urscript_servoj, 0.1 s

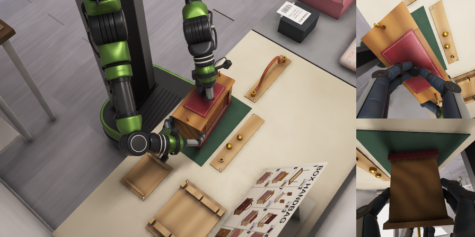R joints 46 10 48 67 -76 127, 415 -311 873, 0 81 -59, -100 0 0, 94, tips 0 -55 146, 12 56 147, -12 56 147. L joints -53 15 74 -11 -50 -163, 419 -206 954, 0 0 -100, 76 -65 0, 13, tips 0 15 145, 12 -15 146, -12 -15 146. Torso joints 836. Base. Camera 763 -846 2039, -29 41 -86, 85 52 -4
servoj([0.7994, 0.1789, 0.8431, 1.1674, -1.3289, 2.2084]) # right
rq_move(64) # right
set_thumb([0.000, -0.055, 0.146]) # right
set_index([0.012, 0.056, 0.147]) # right
set_middle([-0.012, 0.056, 0.147]) # right
servoj([-0.9307, 0.2595, 1.2859, -0.1897, -0.8676, -2.8510]) # left
rq_move(228) # left
set_thumb([0.000, 0.015, 0.145]) # left
set_index([0.012, -0.015, 0.146]) # left
set_middle([-0.012, -0.015, 0.146]) # left
set_torso([0.836])
set_base([0.000, 0.000, 0.0000])

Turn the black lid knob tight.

servoj([0.7996, 0.1803, 0.8403, 1.1678, -1.3288, 2.2067]) # right
rq_move(94) # right
set_thumb([0.000, -0.045, 0.147]) # right
set_index([0.012, 0.047, 0.148]) # right
set_middle([-0.012, 0.048, 0.148]) # right
servoj([-0.9218, 0.2565, 1.2898, -0.1414, -0.8568, -2.9203]) # left
rq_move(255) # left
set_thumb([0.000, 0.004, 0.140]) # left
set_index([0.012, -0.005, 0.143]) # left
set_middle([-0.012, -0.007, 0.143]) # left
set_base([0.000, 0.000, 0.0003])
